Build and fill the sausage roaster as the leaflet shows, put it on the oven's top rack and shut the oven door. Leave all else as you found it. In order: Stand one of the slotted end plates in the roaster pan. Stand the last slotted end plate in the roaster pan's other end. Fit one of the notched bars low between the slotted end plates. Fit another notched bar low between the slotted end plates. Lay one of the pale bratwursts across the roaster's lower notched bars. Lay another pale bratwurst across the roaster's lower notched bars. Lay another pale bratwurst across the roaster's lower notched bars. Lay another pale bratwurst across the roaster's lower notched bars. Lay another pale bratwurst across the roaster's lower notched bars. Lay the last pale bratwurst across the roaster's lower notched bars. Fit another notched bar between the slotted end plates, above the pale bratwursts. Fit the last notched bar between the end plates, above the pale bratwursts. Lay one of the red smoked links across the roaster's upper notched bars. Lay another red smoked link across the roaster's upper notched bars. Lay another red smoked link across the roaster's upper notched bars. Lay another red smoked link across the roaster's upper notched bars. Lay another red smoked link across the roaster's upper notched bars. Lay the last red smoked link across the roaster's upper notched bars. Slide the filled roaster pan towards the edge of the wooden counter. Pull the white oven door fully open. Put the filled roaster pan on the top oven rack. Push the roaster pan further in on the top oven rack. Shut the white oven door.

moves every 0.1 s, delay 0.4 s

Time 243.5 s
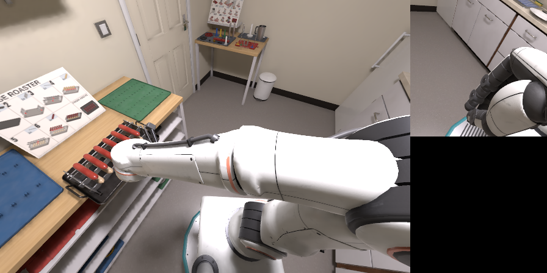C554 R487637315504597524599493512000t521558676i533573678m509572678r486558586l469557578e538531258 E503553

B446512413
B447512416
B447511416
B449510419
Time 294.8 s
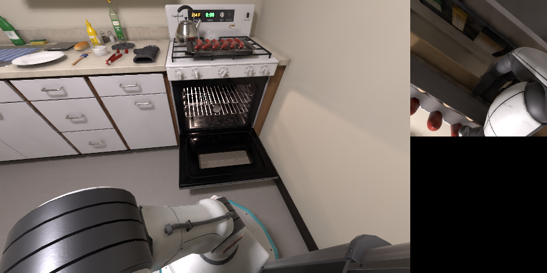C546 R395595139506439421504579439062t522528677i530611678m506612678r482607673l459613655e467546255 E460546

R501481500i500495499r501493499
R501487500i500495500
Ri500496500r500493499
R500495500m500496500
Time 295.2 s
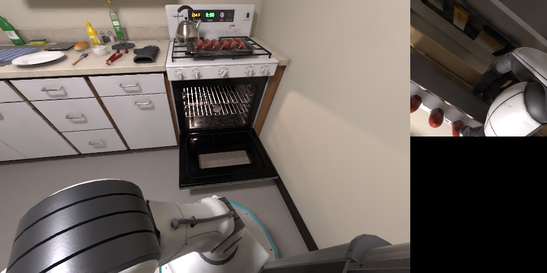C546 R395591140506440420503580440065t523528677i530614678m506615678r482609673l459613655e469545257 E460546

R500495500
Rt502509500l499493500
Rr500493499
Rl500494500
Rt500508499r500495499l501495500
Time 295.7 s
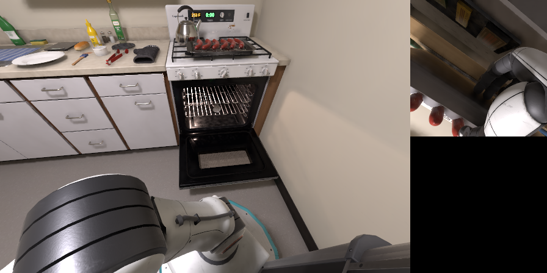C546 R395589140506440420503580440065t523528677i530613678m506615678r482609673l459613655e470544257 E460546

Rt499508499r500494499
hold
Rt499504499
hold
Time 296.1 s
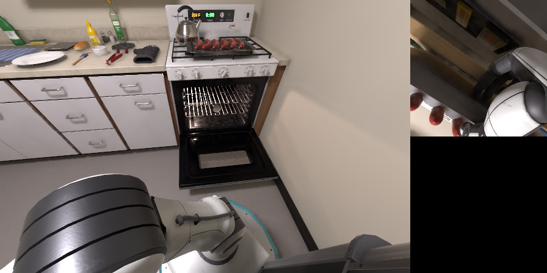C546 R395589140506440420503580440060t524535677i530615678m506617678r482610673l459605655e470544257 E460546

Rt500503500m500493499r500494499
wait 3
R501498499499500499500l501500500
R501500499500500499500t500503500r500496500
R501500499500500499500t500502500m500496500
R501500499501500499500r500497500
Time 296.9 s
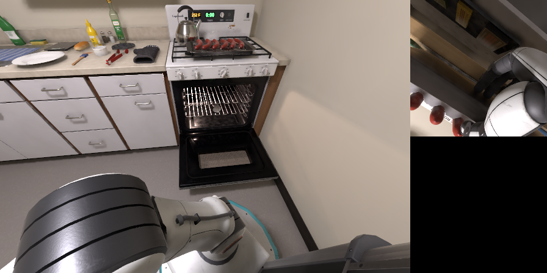C546 R395589140506440420503580441058t524537677i530616678m505617678r482611673l460602655e470544257 E460546

R501501499502500499500i500496500m500497500
R501501500501500499500
hold
R500496499499500499500m500498500r500496500
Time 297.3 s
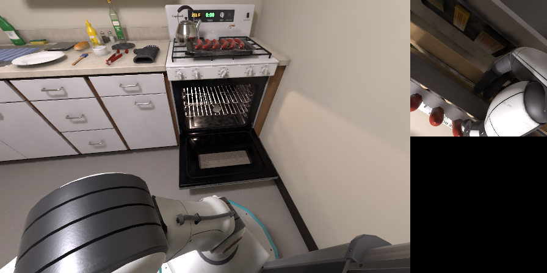C546 R395591139506444417503583444056t524539677i530616678m506617678r482611673l461602655e470544257 E460546

hold
Ri500497500
R501496500
Rt499503500i500496500l500503500
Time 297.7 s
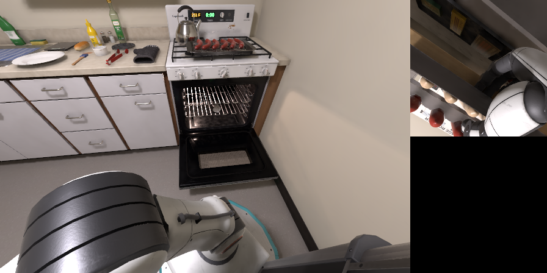C546 R395592139506446416503584446057t524539677i530617678m505618679r482613673l461602655e470544257 E460546

Rt499505499m500498500r500496500
Rt499505499m500498500l500503500
Rt500505499l500503500
Rt501505499i500497500
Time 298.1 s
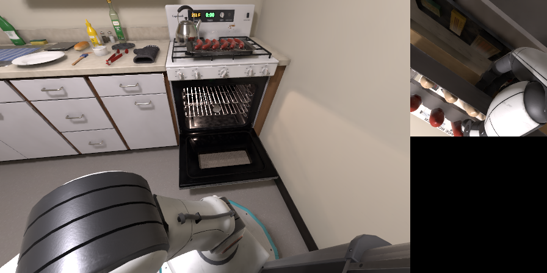C546 R395592139506446416503584446057t524540677i530618678m505619679r482614673l461603655e470544258 E460546

Rt501505499
Rt501505499m500499500r500497500
Rt501505499i500496500
Rt501505499
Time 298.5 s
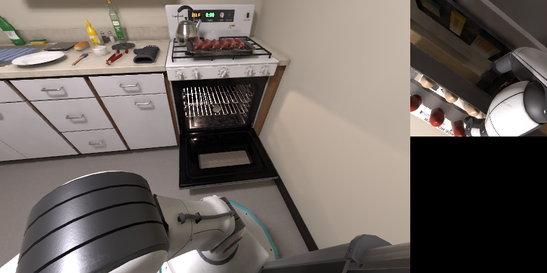C546 R395592139506446416503584446051t523546676i530619678m505620679r482614673l461607655e470544258 E460546

Rt501505499i500497500r500495500
Rt501505499
Rt501505499m500499500r500496500
Rt501505499
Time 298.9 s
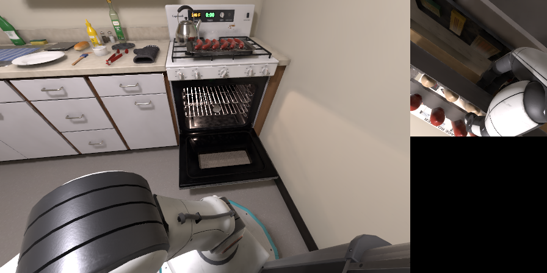C546 R395592139507446416503584446047t524553675i530620678m505621679r482616673l461608655e470544258 E460546

Rt501504499
Rt501504499i500497500
Rt501504499
Rt500505499i500497500m500499500r500497500
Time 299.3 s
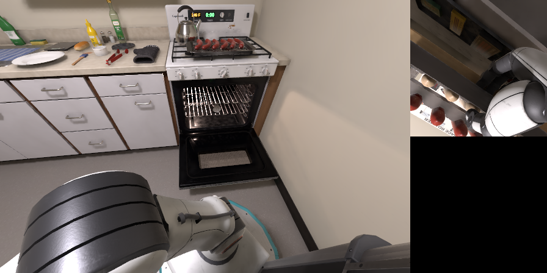C546 R395592140507446416503584446041t526559674i530621678m505622679r482617673l461608655e470544258 E460546

Rt500504499
Ri500496500r500495500
R501497499500500499500t500501499i500496500
R501497499501500499500
R501497499501500499500r500495500
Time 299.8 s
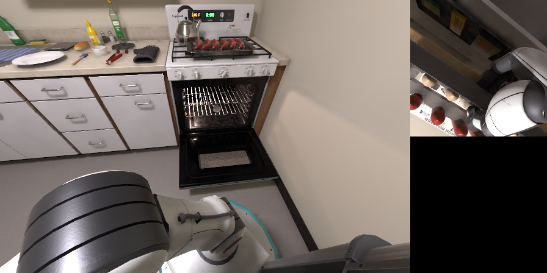C546 R395592139507446416503584446038t526563673i530622678m505623679r482618673l461608655e471544258 E460546

R501498499502500499500t500502499i500497500r500496500
R501498499503500499500
R501498499503500499500t500502500
R501498499502500500500
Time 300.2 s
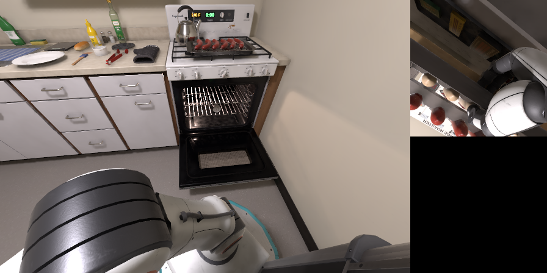C546 R395592139507449414503586449037t526564672i530622678m505623679r482618673l461608655e471543258 E460546

R501498500503500500500
R501498500503500500500m500498500
R501499500503500500500i500498500
R501499500503500499500
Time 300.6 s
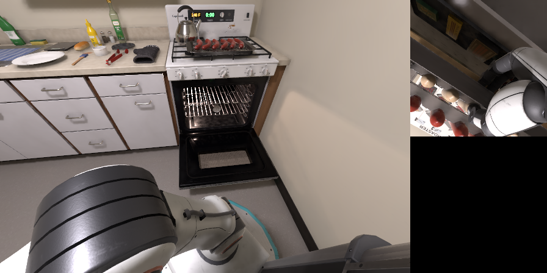C546 R395592139507453412503588453034t526566672i530621678m505622679r482617673l461608655e472542259 E460546

R501499500503500499500r500499500
Ri500498500
R500499501
Ri500499500r500499500
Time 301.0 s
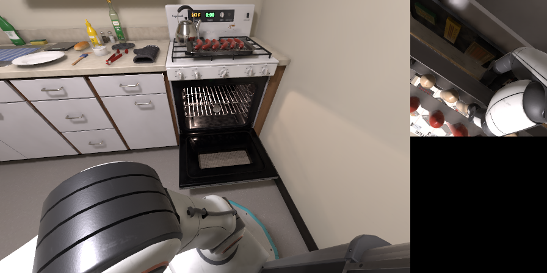C546 R395592138507458410503591458032t526567672i530619678m505620679r482616673l461608655e474542259 E460546

Ri500499500
R500498501
R500496501501500500500i500498500r500498500
R501494501
R501493501
R501492501500500500500l500499500
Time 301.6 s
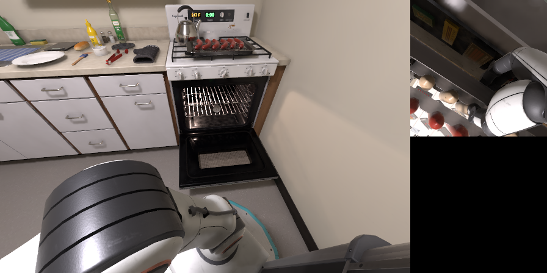C546 R395592138507459409503591459031t526567672i530618678m505620679r482616673l461608655e474542259 E460546

Rl501497500
Ri500496500m500498500
Ri500496500r500497500l500497500
hold
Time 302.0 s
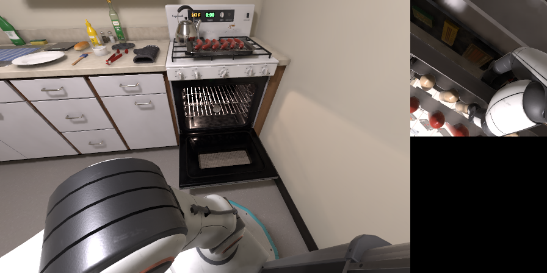C546 R395591138507461408503592461032t526567672i530620678m505621679r482617673l461609655e475541260 E460546

Rt501509497
Rt502511495r500496500
Rt502511495
Rt503510494i500496500r500496500
Rt502510494
Rt502510494
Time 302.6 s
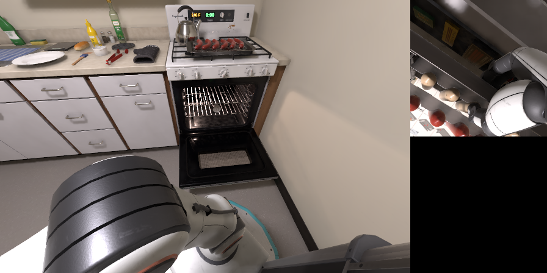C546 R395591138507461408502592461029t527571670i530621678m505622679r482619673l461610655e475541260 E460546

Rt502510493
Rt501510493
Rt500510493i500496500r500497500
Rt500509493m500497500l500496501
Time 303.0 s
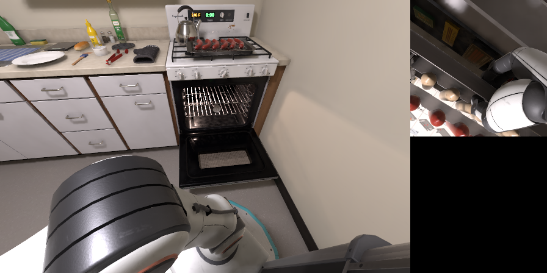C546 R396591138507461408502592461015t530586662i530622678m505623679r482619673l461611655e475541260 E460546

Rr500496500
Rt501506495l500497500
R500498500498501498500m500495500r500495500
hold
